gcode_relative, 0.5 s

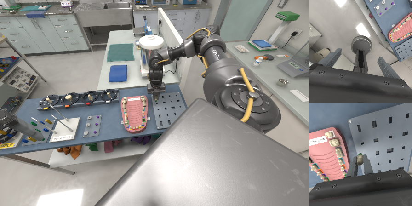R 457 -444 108, 0 0 -100, -62 -79 0, 17. L 371 112 463, 0 0 -100, 0 -100 0, 110. Base. Head -47 52. Camera 102 -55 718, 43 -45 -78, -73 -69 0

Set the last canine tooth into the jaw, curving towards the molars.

T1 G91 G1 X-21.1 Y104.2 Z-0.2 A0.0 B0.0 C0.0 S0.0
